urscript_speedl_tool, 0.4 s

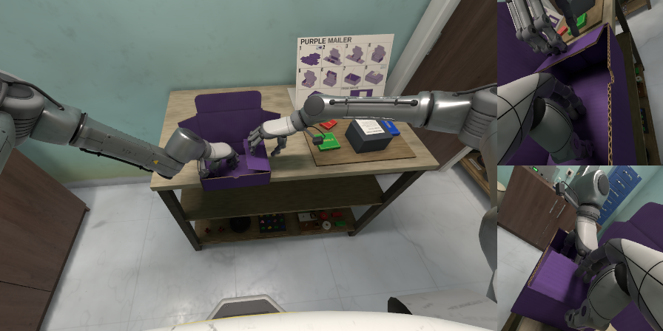R 52 560 489, -25 97 1, -97 -25 2, 54, tips 13 16 134, 26 87 135, 7 85 135, -11 87 131. L -86 638 471, -3 100 6, -80 1 -60, 43, tips 14 -21 134, 25 -81 135, 7 -80 135, -11 -80 131. Base. Head -5 52. Camera 1477, 0 79 61, 100 0 0

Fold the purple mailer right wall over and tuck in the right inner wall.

speedl(in_tool([-0.023, 0.009, 0.083, 0.19, 0.07, -0.29]), a=5) # right
rq_move(122) # right
set_thumb([0.000, 0.000, 0.000]) # right
set_index([-0.002, -0.003, 0.000]) # right
set_middle([0.000, 0.000, 0.000]) # right
set_ring([0.000, 0.000, 0.000]) # right
speedl(in_tool([-0.001, 0.001, 0.000, 0.00, 0.00, 0.00]), a=5) # left
rq_move(187) # left
set_thumb([0.000, 0.000, 0.000]) # left
set_index([0.000, 0.000, 0.000]) # left
set_middle([0.000, 0.000, 0.000]) # left
set_ring([0.000, 0.000, 0.000]) # left
set_base([0.000, 0.000, 0.000])
set_head([0.00, 0.00])
